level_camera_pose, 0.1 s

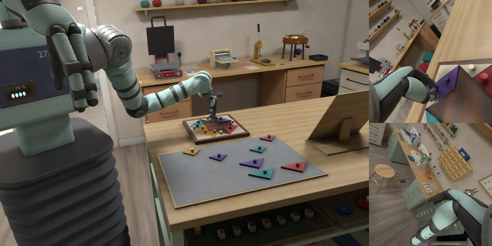R -138 80 310, -1 100 0, 64 0 -77, 81, tips 13 -10 103, 18 89 104, 3 90 105. L 102 463 1205, 0 100 0, -36 0 -93, 3, tips 13 -30 105, 21 -46 106, 5 -44 105. Base. Camera 522, -2 39 92, 100 6 0
R466520328499600500564500423081t500500500i500500500m500500500 L526616551500600500464500407003t500500500i500500500m500500500 B500500500

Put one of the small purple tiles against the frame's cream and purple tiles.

L526617552501600501464501407000t500494498i499505498m500502499
